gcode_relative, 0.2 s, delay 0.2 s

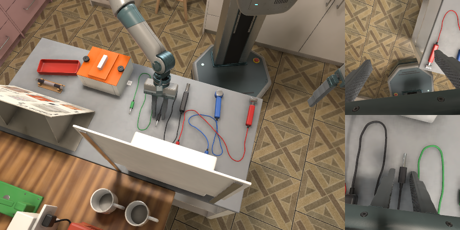R 548 -538 16, 40 -14 -91, -32 -95 0, 30. L 689 3 331, 0 0 -100, 0 -100 0, 128. Base. Camera 999 -512 995, -42 3 -91, 9 100 -1

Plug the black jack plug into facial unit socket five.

T1 G91 G1 X-0.4 Y-0.1 Z-0.1 A0.0 B0.0 C0.0 S1.0
